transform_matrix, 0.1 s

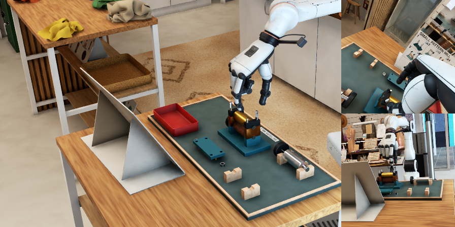R 553 164 179, 0 1 -100, 96 30 0, 36, tips 21 26 177, 22 106 178, 9 62 105, -14 57 94, -30 55 85. Camera 970 1722 994, -9 -88 -46, -99 14 -8
matrix: -0.296 0.955 -0.001 0.553 0.955 0.296 0.007 0.164 0.007 0.001 -1.000 0.179; gripper: 0.036; thumb: 0.021 0.026 0.177; index: 0.022 0.106 0.178; middle: 0.009 0.062 0.105; ring: -0.014 0.057 0.094; little: -0.030 0.055 0.085

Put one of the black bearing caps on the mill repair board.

matrix: -0.297 0.955 -0.002 0.553 0.955 0.297 0.007 0.163 0.008 0.000 -1.000 0.167; index: 0.022 0.105 0.178; little: -0.029 0.055 0.085
